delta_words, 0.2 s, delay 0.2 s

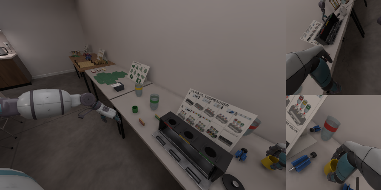R 732 607 238, -2 100 -1, 64 2 77, 48, tips 22 22 153, 30 90 155, 6 91 155. L -229 571 489, 1 97 22, -100 -1 9, 59, tips 21 -3 153, 21 -112 154, 9 -54 93. Base. Camera 681, 0 56 83, 100 0 0

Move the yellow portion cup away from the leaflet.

R right 1 down 18 tipnear 1 tipright 1 close 15t501515498i500490498m500494499 L right 0 close 1t500500500i500500500m500500500 B500500500
